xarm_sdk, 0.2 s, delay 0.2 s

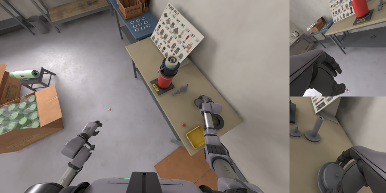R 489 -509 55, 0 -1 -100, 96 -27 0, 65, tips 15 6 124, 24 85 126, 5 86 125, -12 42 56, -28 39 52. L 230 340 173, 0 0 -100, -99 15 0, 26, tips 15 -26 124, 22 -67 125, 5 -68 125, -11 -40 66, -27 -38 60. Base. Camera 215 1 924, 35 1 -94, 2 -100 0
right.set_servo_cartesian([488.6, -509.4, 54.9, 179.9, 0.3, 74.3])
right.set_gripper_position(576)
right.move_thumb(14.8, 5.6, 124.1)
right.move_index(24.0, 85.4, 125.5)
right.move_middle(5.0, 85.8, 125.2)
right.move_ring(-11.7, 42.1, 56.0)
right.move_little(-27.5, 39.1, 51.6)
left.set_servo_cartesian([230.1, 339.7, 172.6, -179.8, 0.0, -98.7])
left.set_gripper_position(233)
left.move_thumb(15.0, -26.2, 124.3)
left.move_index(22.3, -67.5, 125.4)
left.move_middle(5.0, -67.5, 124.8)
left.move_ring(-11.3, -39.8, 66.0)
left.move_little(-27.1, -37.7, 59.6)
base.move(0.0, 0.0, 0.0)

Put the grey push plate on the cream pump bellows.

right.set_servo_cartesian([514.9, -469.1, 134.6, 179.8, 0.0, 80.6])
right.set_gripper_position(446)
right.move_thumb(16.3, 24.6, 123.0)
right.move_index(23.0, 74.7, 125.2)
right.move_middle(5.0, 76.3, 124.0)
right.move_ring(-11.6, 42.3, 55.5)
right.move_little(-27.3, 39.3, 51.2)
left.set_servo_cartesian([230.2, 339.8, 172.7, -179.8, 0.0, -98.7])
left.move_thumb(15.2, -26.8, 124.4)
left.move_index(22.5, -67.5, 125.4)
left.move_ring(-11.3, -39.8, 66.1)
left.move_little(-27.1, -37.6, 59.7)
base.move(-0.1, 0.2, 0.0)
